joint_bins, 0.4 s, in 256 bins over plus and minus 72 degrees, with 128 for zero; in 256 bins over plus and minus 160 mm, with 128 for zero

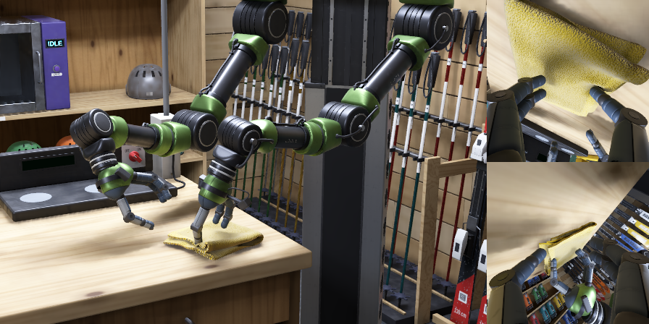R joints 24 41 67 32 -100 -164, 629 -322 969, -33 68 -65, -83 12 54, 66, tips 0 -42 146, 12 41 146, -12 41 146. L joints -31 49 51 8 -71 -159, 638 -189 937, -32 -23 -92, 92 -30 -24, 67, tips 0 43 145, 12 -41 147, -12 -41 147. Torso joints 608. Camera 2268 363 1561, -93 -27 -26, -28 96 0

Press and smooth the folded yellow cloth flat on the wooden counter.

128 128 128 128 128 128 133 128 128 128 128 128 128 128 128 128 128 128 133 128 123 129 138 128 128 128 128 128 128 128 128 128 128
